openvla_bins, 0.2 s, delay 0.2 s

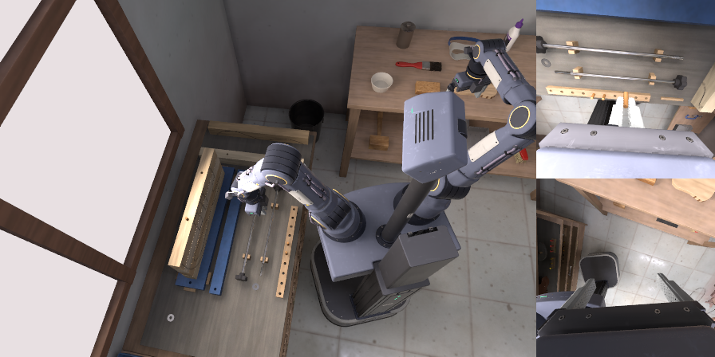R 702 -294 1331, 9 45 89, 98 -22 1, 110. L -18 124 1434, 30 47 83, 19 -88 43, 8. Base. Camera 1517, -9 -45 -89

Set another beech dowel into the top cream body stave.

128 128 128 128 128 128 255 98 107 121 128 128 128 1 128 128 128
